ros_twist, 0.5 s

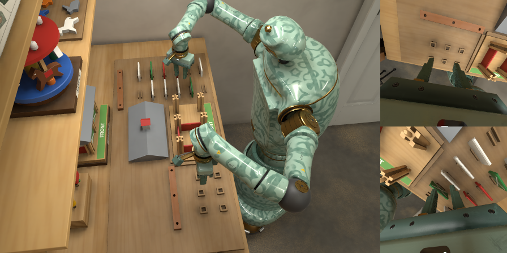R 462 -201 152, 1 0 -100, 84 -55 0, 30. L 441 338 205, 1 0 -100, -1 -100 0, 46. Base. Camera 540 874 1193, -7 -60 -80, -99 11 0

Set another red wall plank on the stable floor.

right_twist: {linear: {x: 0.016, y: -0.213, z: -0.046}, angular: {x: 0.00, y: 0.01, z: 0.69}}
right_gripper: {position: 0.030}
left_twist: {linear: {x: 0.000, y: 0.000, z: 0.000}, angular: {x: 0.00, y: 0.00, z: 0.00}}
left_gripper: {position: 0.046}
cmd_vel: {linear: {x: 0.000, y: 0.000}, angular: {z: 0.000}}
